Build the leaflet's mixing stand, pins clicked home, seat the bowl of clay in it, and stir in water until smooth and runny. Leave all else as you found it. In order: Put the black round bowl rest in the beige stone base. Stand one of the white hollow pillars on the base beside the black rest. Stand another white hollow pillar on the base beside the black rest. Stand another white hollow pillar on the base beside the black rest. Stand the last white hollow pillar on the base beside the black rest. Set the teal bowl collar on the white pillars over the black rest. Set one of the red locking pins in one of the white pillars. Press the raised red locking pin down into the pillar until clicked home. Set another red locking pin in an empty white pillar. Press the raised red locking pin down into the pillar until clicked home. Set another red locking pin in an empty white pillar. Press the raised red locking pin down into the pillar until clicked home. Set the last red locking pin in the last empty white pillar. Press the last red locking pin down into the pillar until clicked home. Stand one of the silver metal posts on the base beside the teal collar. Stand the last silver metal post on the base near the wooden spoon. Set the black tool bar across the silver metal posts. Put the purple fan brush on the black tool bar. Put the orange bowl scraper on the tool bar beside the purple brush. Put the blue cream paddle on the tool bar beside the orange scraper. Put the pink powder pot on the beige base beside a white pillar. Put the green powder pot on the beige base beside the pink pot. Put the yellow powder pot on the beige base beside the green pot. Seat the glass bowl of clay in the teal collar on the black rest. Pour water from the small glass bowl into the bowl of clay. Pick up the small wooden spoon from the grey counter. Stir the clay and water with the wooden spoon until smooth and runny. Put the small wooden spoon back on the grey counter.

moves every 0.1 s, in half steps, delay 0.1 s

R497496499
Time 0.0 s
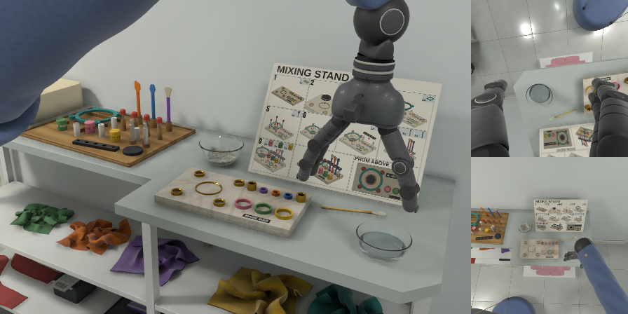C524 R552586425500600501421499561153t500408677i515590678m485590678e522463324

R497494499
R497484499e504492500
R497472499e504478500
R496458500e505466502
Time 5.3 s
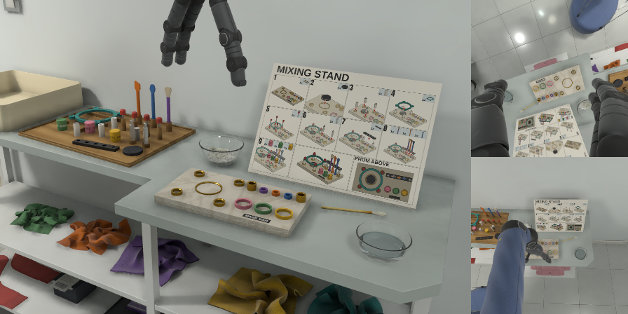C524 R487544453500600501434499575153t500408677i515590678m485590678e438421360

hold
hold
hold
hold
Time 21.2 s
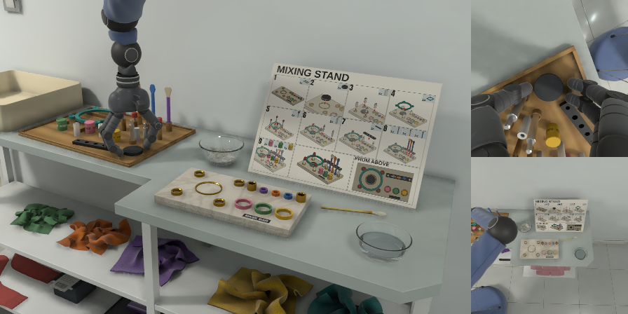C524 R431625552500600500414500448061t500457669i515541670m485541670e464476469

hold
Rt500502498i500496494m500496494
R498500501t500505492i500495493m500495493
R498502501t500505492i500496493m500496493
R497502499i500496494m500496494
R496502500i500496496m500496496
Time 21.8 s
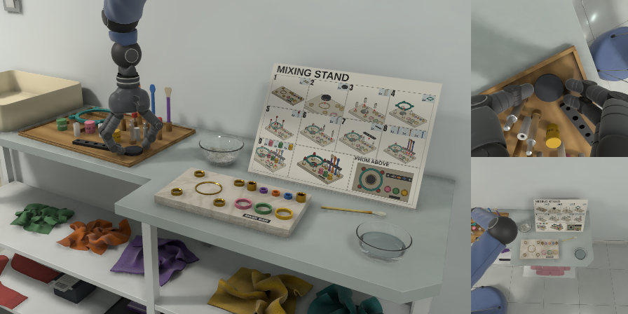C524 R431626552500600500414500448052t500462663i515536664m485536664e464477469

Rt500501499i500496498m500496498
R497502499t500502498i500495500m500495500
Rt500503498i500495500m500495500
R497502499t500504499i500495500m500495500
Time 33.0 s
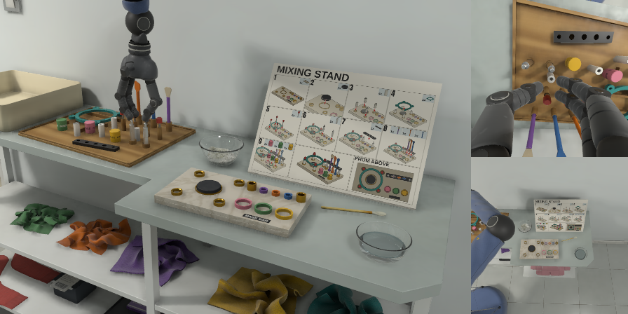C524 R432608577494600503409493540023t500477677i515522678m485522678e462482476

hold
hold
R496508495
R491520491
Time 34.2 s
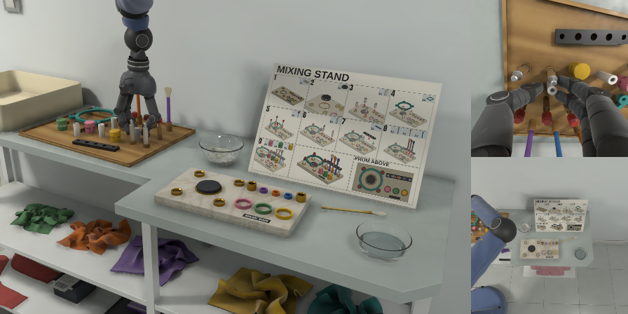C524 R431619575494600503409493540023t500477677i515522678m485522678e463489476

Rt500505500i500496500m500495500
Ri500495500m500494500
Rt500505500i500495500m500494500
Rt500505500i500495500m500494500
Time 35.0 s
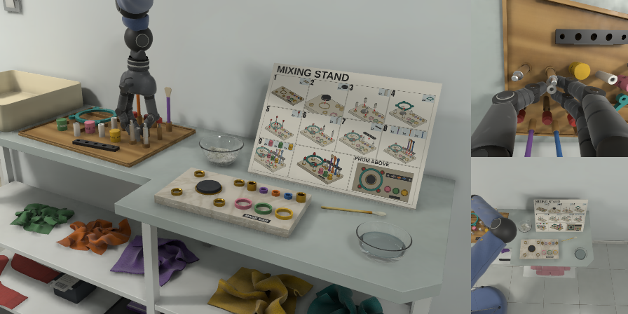C524 R431619575494600503409493540007t500485677i515514679m485513679e463489476

Rt500509496i500495497m500493496
Rt500513494i500493496m500490495
R497494499m500491496
R497478499i500492497m500491497
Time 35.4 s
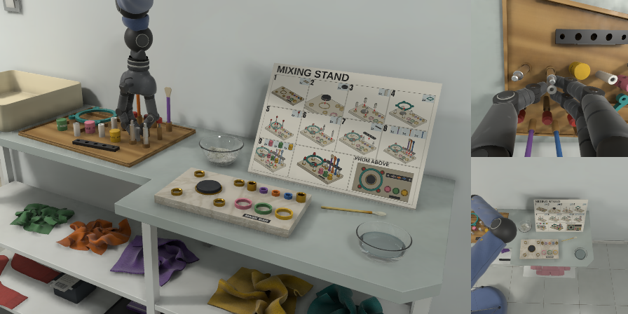C524 R431619575494600503409493540004t500486676i515513677m485512678e463489476

R498454501e496472500
R497424499e494452496
R503404492
R529412462t500510496i500493498
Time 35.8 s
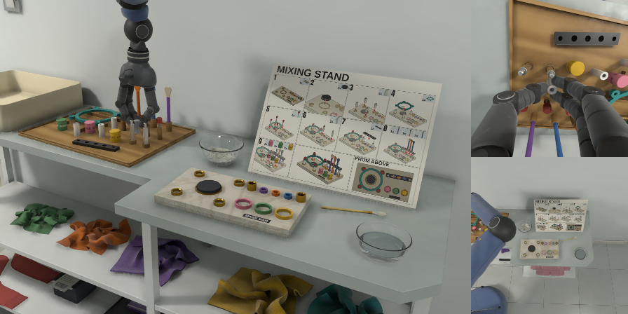C524 R431611575494600503409493540003t500487676i515512677m485512678e462483475

R556436430498500501500t500511495i500493497m500490496
R575468405e535480404
R581488398e534488398
R582500396t500511496e531498397
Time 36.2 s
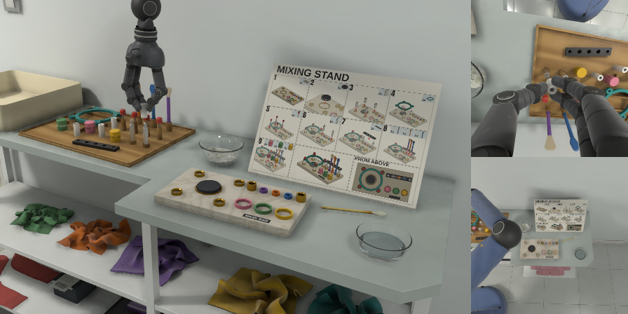C524 R444597560494600503409493540003t500487676i515512677m485512678e469474453

R580504397t500507497i500495498m500493497e529504396
R581508398e525510398
R581512398e520510400
R580518397t500508497e516512402
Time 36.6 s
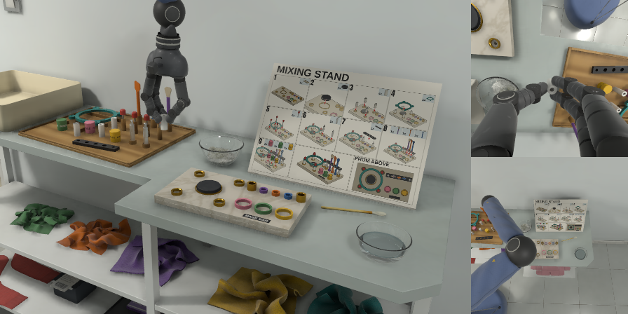C524 R461599538493600503409493540004t500486676i515513677m485512678e474474431

R579520399e512514408
R572520404e509516416
R565518417e506514427
R544518442
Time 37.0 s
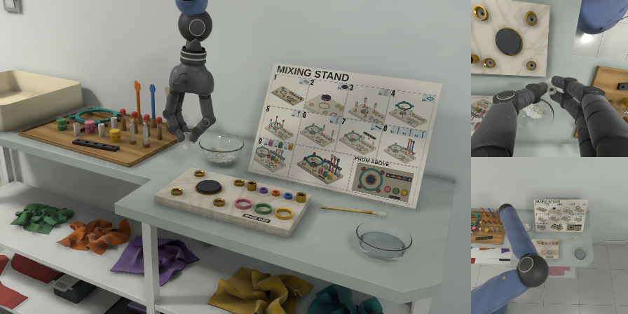C524 R476603520493600503409493540004t500486676i515513677m485512678e476476416

R524520467
R507512488
hold
hold
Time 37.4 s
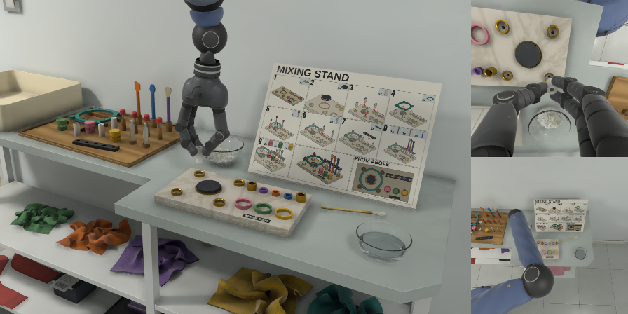C524 R483607511493600503409493540004t500486676i515513677m485512678e476478409

hold
R497496499
R497498499
R497506499502500499500
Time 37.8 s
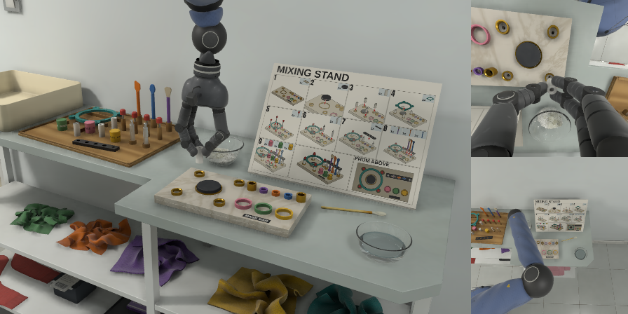C524 R483607511494600503409493540004t500486676i515513677m485512678e476478409

R498514501
R497518499503500496500
R496516502
R496512500
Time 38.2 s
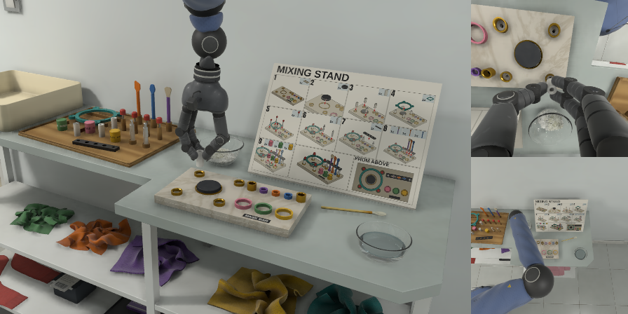C524 R483610511495600504409494540004t500486676i515513677m485512678e477481408

R497510499502500499500
R497508499
R497508499
R498506501
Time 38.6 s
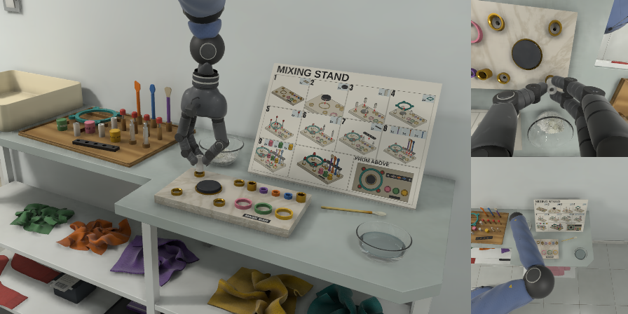C524 R483613511495600505409494540004t500486676i515513677m485512678e477482408

R498508501
R496508502
R496508500
R497504499
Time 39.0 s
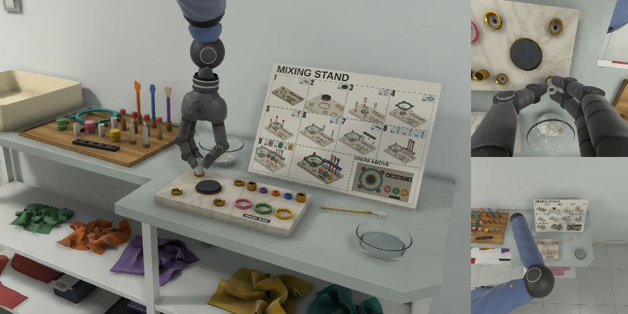C524 R483615511495600505409494540004t500486676i515513677m485512678e477484408

hold
Rt500509496i500494498m500492497
hold
hold
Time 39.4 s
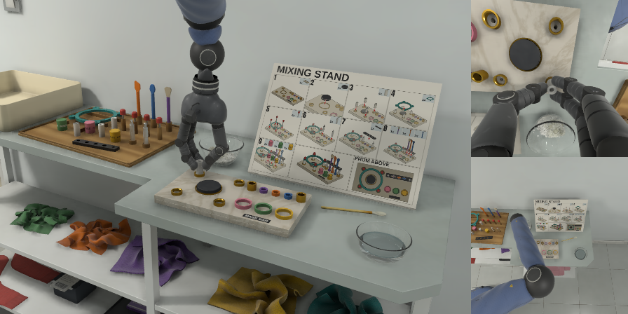C524 R483616511495600505409494540004t500486676i515512677m485512678e477484408

Rt500505498i500498499m500497498
Rt500497500i500504500m500504500
Rt500491500i500508500m500509500
Rt500491500i500509500m500509500
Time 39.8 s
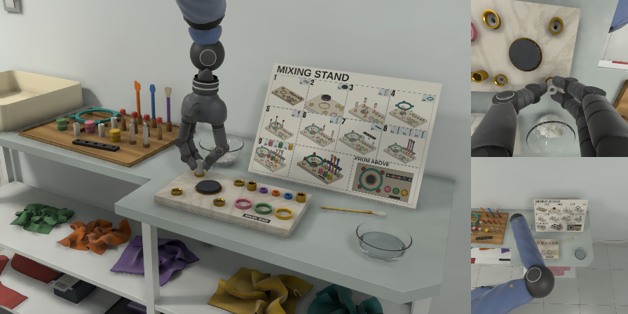C524 R483616511495600505409494540007t500485676i515514677m485514678e477484408

Ri500508501m500508501
Ri500503500m500503500
hold
R496494502i500499500
R496476502
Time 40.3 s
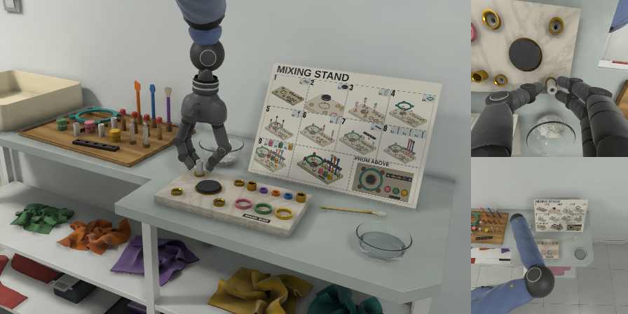C524 R483616511495600505409494540023t500477676i515522678m485522678e477484408

R493456503e496480502
R472446520e495472513
R445450539498502501500e496478535
R415464559498504501500e497486559
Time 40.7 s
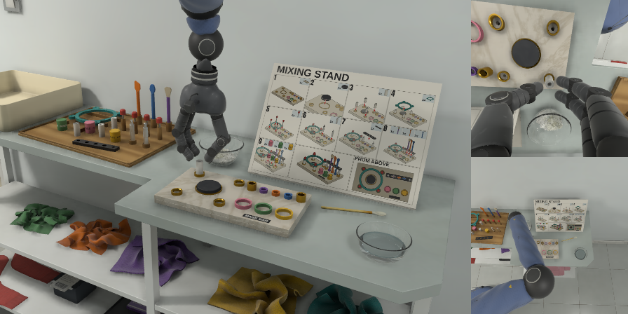C524 R479608514495600505409494540023t500477676i515521678m485521678e476479411

R400476573498506501500e497492570
R389484578500506500500e494496582
R389484578500506500500e492500587
R389484578500506500500e490502591
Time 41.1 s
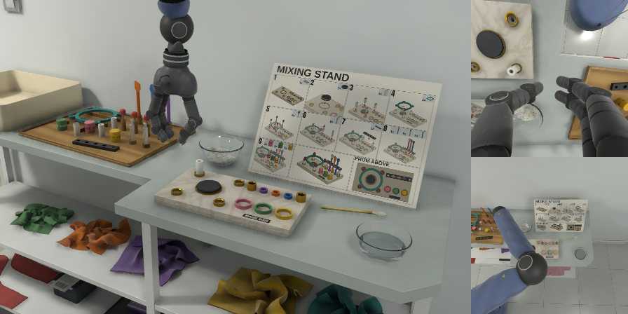C524 R462604527496600505410494544023t500477676i515521678m485521678e476477423

R389488578499506503500e485502595
R388494577499504503500e481504597
R389496578501504502500e478506599
R389496578500506500500e474510600
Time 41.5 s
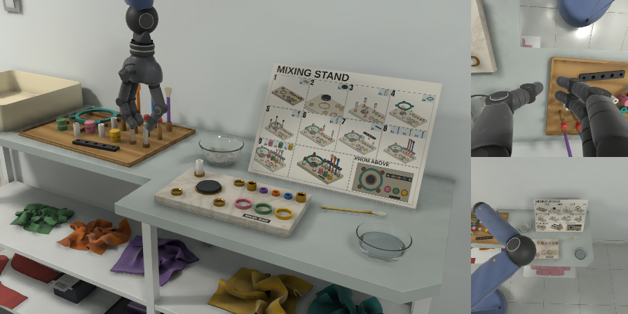C524 R436602545495600504412494548023t500477676i515521678m485521678e471476449

R391500578500506500500e469514603
R391504578501506502500e464520603
R389508578501506502500e460518603
R389508578e453520603
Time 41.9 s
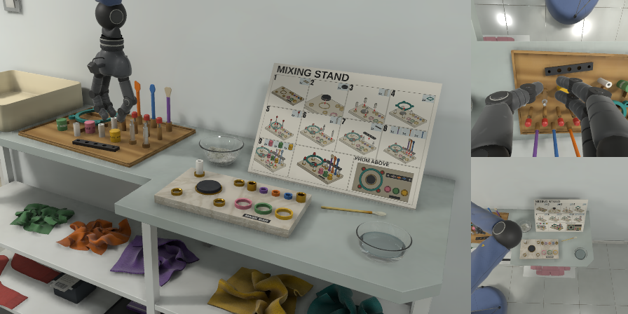C524 R414603561495600504415494552023t500477676i515521678m485521678e463478471

R389510578500504500500e449522603
R397510572500506500500e447522595
R410508562e451520580
R436514543501502502500e467522553
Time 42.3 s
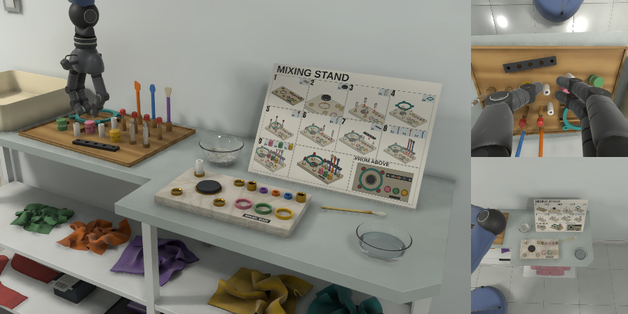C524 R392605577495600503417494555023t500477676i515521678m485522678e452482492

R463518524501502502500
R485514509
hold
hold
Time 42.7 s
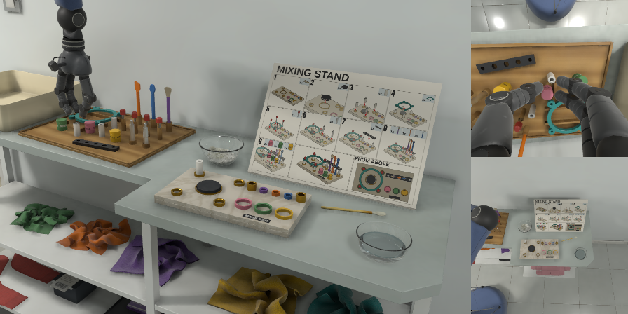C524 R385608582494600503417493556023t500477676i515521678m485522678e449484497

hold
R493508494
R491522491
R492532493
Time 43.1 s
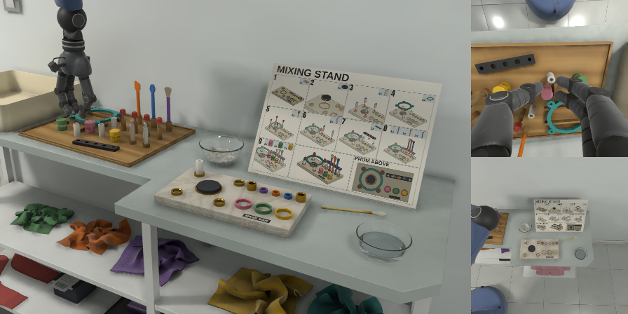C524 R385610581494600503417493555023t500477676i515521678m485522678e449486497

R495536498
R496536500
R496532502
R496518502502500499500
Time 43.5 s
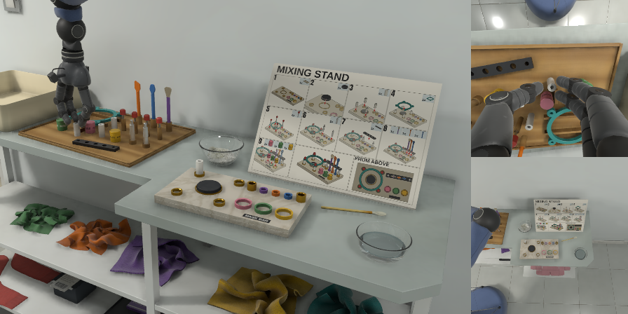C524 R384617581494600503417493555023t500477676i515521678m485522678e449491498

hold
hold
Rt500503500i500496500m500496500
Rt500504500m500495500
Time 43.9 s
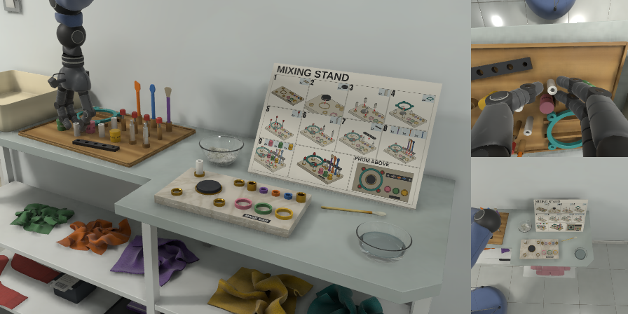C524 R384619581494600504417493555022t500477676i515521678m485522678e449492498

Ri500496500
Rt500504500i500496500m500495500
Rt500504500i500496500m500495500
Rt500504500i500496500m500495500
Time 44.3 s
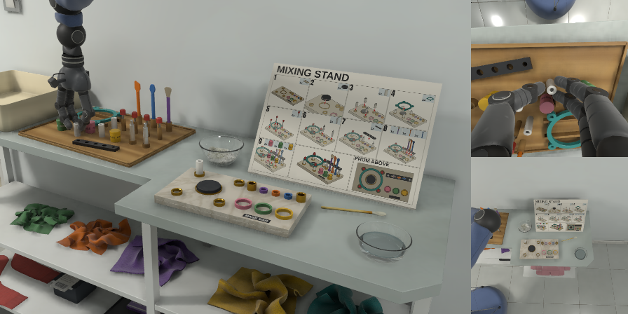C524 R384619581494600504417493555012t500482676i515517678m485516678e449492498

Rt500504500i500496500m500495500
Rt500499500i500496500m500500499
Ri500495500m500501499
Rt500503499i500499500m500497499
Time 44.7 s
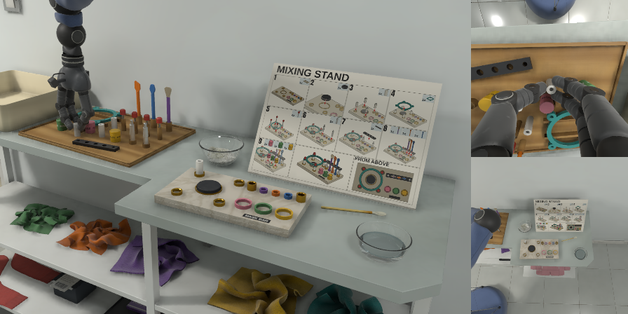C524 R384619581494600504417493555008t500483677i515513678m485514679e449492498

Rt500508497i500498498m500493498
Rt500509497
R499496498t500508497i500496498m500493498
R507484490i500495498
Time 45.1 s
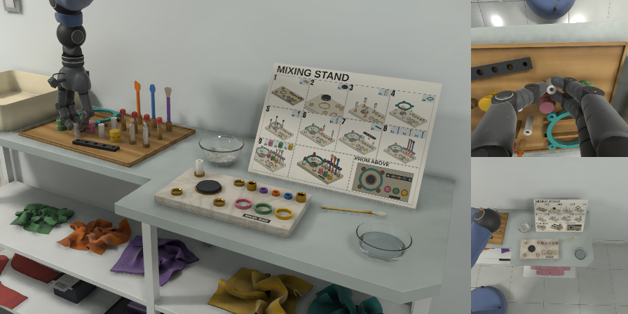C524 R384619581494600504417493555005t500485676i515512677m485512678e449492498

R518472478e515476475
R542468452
R565472426
R581474409t500507497m500493497e562480396
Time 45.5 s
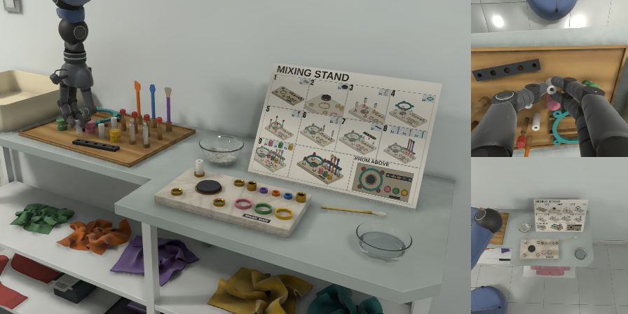C524 R390614574494600504417493555004t500485676i515512677m485512678e456487487

R588474404e558476389
R587474402e554480384
R587476402e551482377
R587478402t500508497i500494498m500493497e543484379
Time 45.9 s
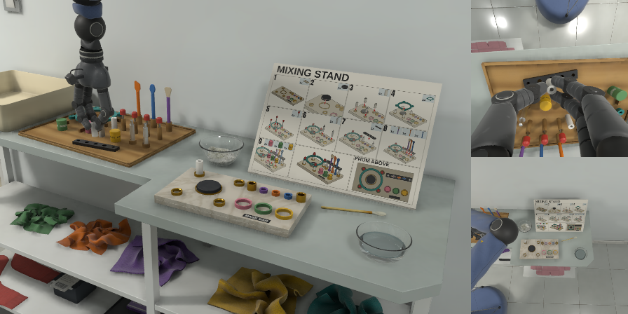C524 R409609554494600505417492555004t500485676i515512677m485512678e468482462

R589480403t500509497m500492497e535482377
R589482403t500510496i500493497
R589486401t500508497i500494498
R589488401t500507497i500495498m500493497e519496374
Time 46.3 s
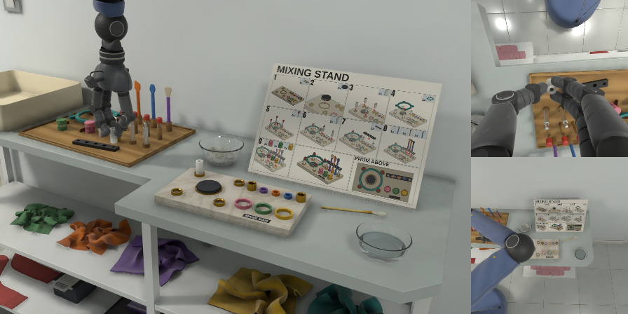C524 R428606533494600505417492555004t500486676i515512677m485512678e475479435

R590492400t500506498i500496499m500494498e513500377
R589494403i500495498e509504377
R589496401e502504377
R589498401t500508497m500493497e496508383
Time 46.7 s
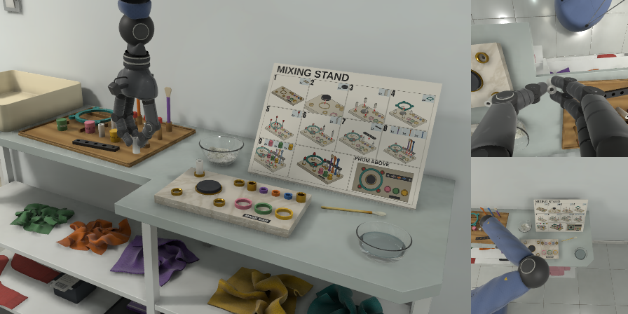C524 R445604515494600505417492555004t500485676i515512677m485512678e476479414

R589498401t500507497i500496498e492510384
R581498409e490514399
R571500420497500499500e490512417
R551506443t500508497i500494498m500492497e492514446
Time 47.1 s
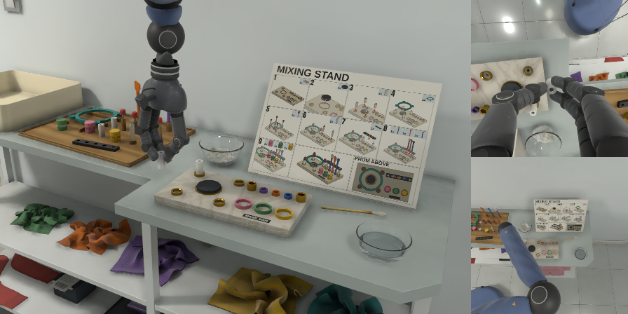C524 R463605495494600505417492555004t500485676i515512677m485512678e475480390

R529512467t500507497i500495498m500493497e496514473
R509510487e499508489
Rt500506498i500496499m500494498
R498496501
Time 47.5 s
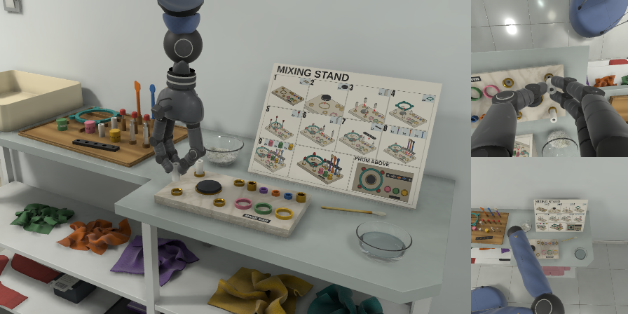C524 R471607486494600504417493555004t500486676i515512677m485512678e474482382

hold
hold
hold
R496496502
R497496504
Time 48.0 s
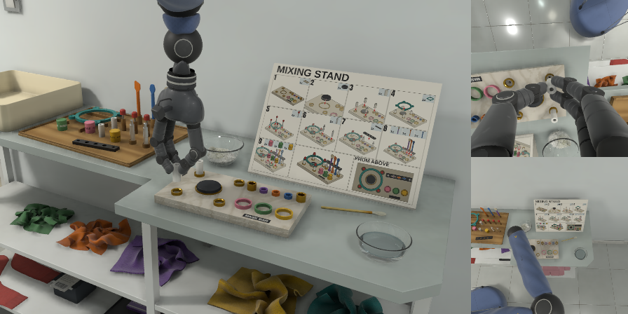C524 R471607486494600504417493555004t500485676i515512677m485512678e474482382

hold
hold
R497496499
hold
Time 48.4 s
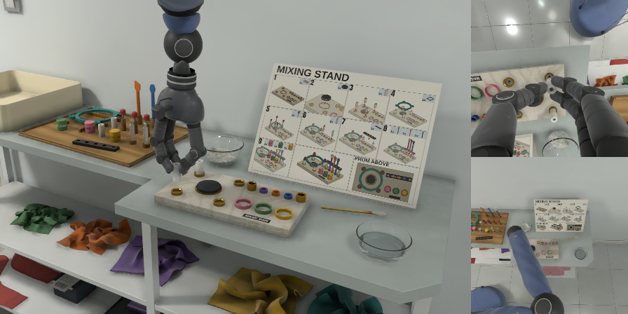C524 R471607486494600504417493555004t500485676i515512678m485512678e474482382

R497502499502500499500
R497512499505500497500
R496518497507500497500
R496516497507500497500
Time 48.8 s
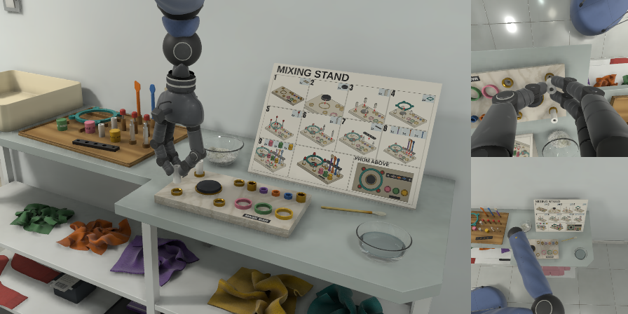C524 R471609486496600507417493555004t500485676i515512678m485512678e473484380

R495514498505500497500
R496512500
R496510500
R498506501
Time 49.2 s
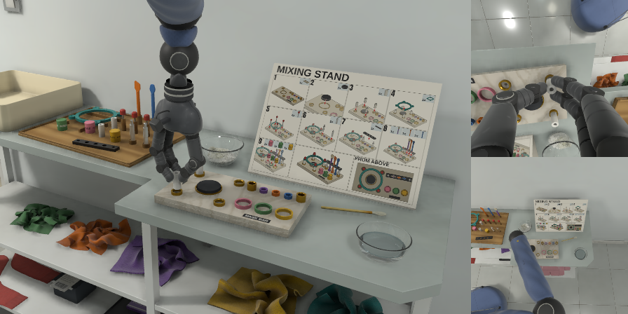C524 R471612486497600509417492555004t500485676i515512678m485512678e473486378

R498506501
R497508499
R496510500m500493497
R496510500t500507497
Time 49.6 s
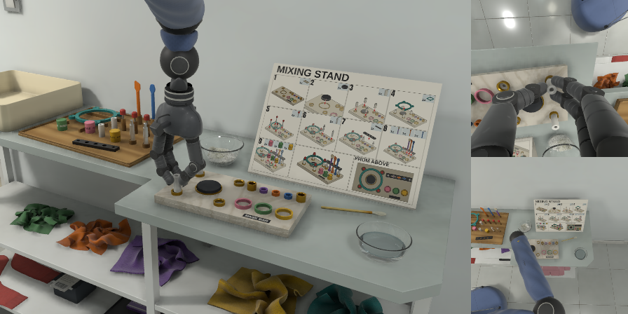C524 R471614486497600509417492555004t500486676i515512678m485512678e473487378

R497512499t500507497i500494498m500491496
Rt500508497i500493498
Rt500508497i500492497m500491496
R500506500500500500500m500491497
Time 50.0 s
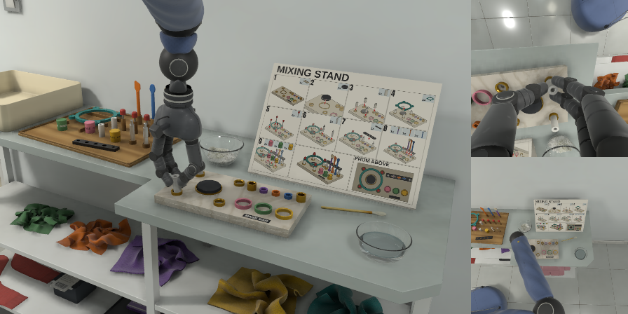C524 R471615486497600509417492555003t500487675i515512678m485511677e474488379

hold
R497496499
R497482499e497488495
R498470501
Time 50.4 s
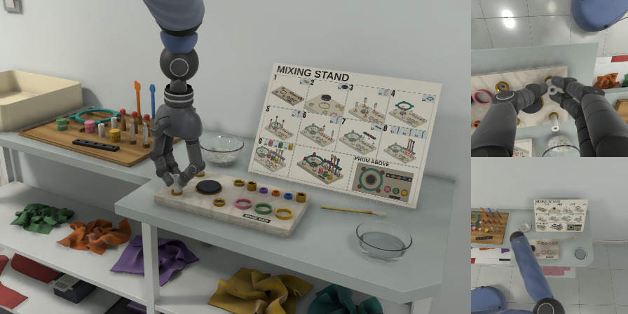C524 R471615486496599509417492555003t500486676i515512677m485511677e474488378

R496460502t500505498i500495498m500494498
R496468500
R497482499
hold
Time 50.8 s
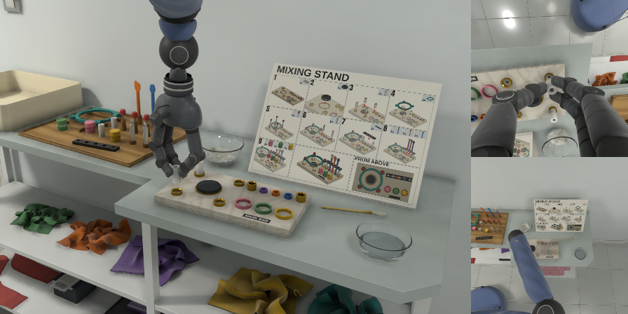C524 R471609486496599509417492555003t500486676i515512677m485510677e473484377

hold
hold
R498502501496500502500
R496508502493500503500
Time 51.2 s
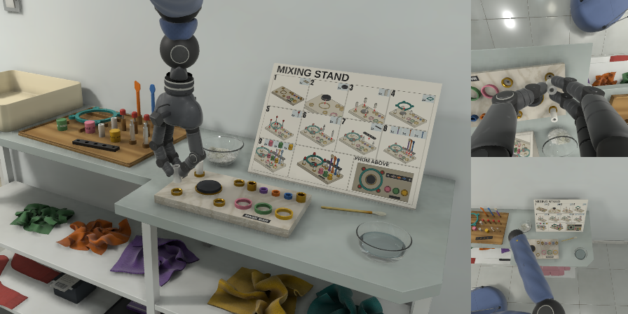C524 R471609486496600509417492555003t500486676i515512677m485510677e473484377

R497512504491500504500
R497510504493500503500
R498510501
R497508499
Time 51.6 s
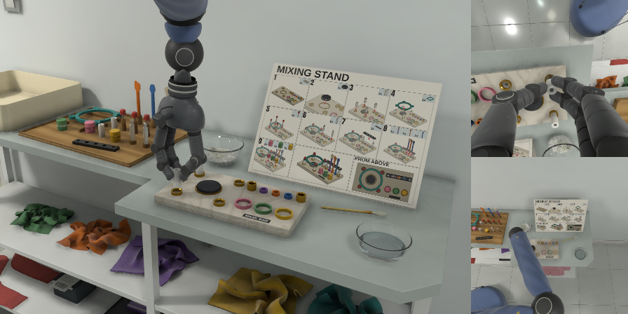C524 R472612486493600504417492556003t500486676i515512677m485510677e474484383

R497508499
R498506501
R496508502
R496508502
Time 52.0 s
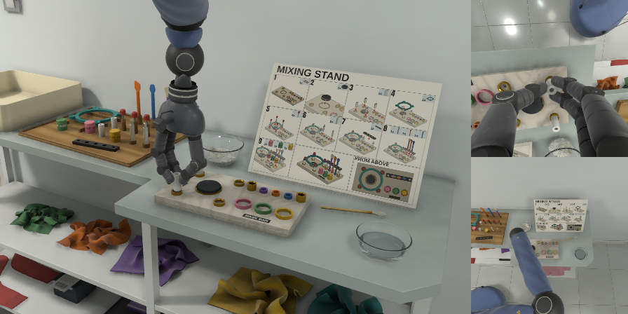C524 R472614486493600504417492555003t500486676i515512677m485510677e474485383

R498510501
R497508499
R497506499
hold
